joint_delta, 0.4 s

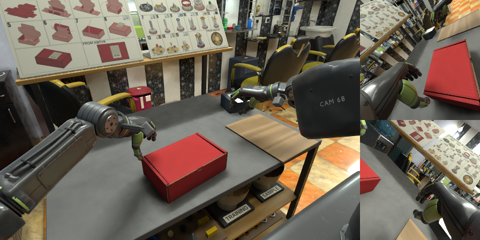R joints 96 76 -82 109 80 -38 14, 549 -297 997, 46 17 -87, 79 38 49, 24, tips 15 27 124, 24 66 126, 6 66 125, -10 41 66, -21 39 60. L joints 106 50 -88 104 97 -52 8, 513 103 991, 14 -16 -98, -64 74 -21, 64, tips 15 -7 124, 21 -86 125, 4 -86 125, -13 -87 122, -27 -89 109. Torso joints 281. Base. Camera 11 252 1366, 77 -41 -49, -49 -87 -3

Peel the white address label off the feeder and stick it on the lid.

R483569514557286459735499t500500500i500499499m500500500r500500500l501499500 L500499499499499500501499t500500500i500500500m500500500r500500500l500501500 B500500500
